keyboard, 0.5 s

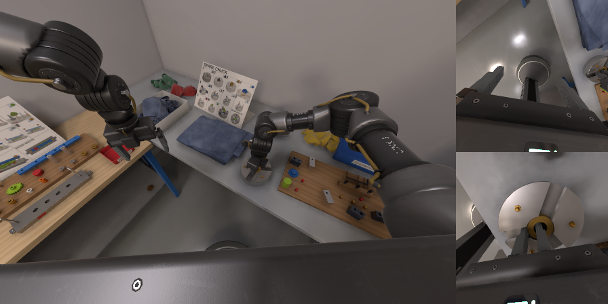R 131 657 379, 0 100 0, 57 0 82, 17. L -261 393 292, 0 100 0, 96 0 27, 110. Base. Camera 714, 0 80 60, 100 0 0

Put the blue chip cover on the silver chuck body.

R> r3 z15
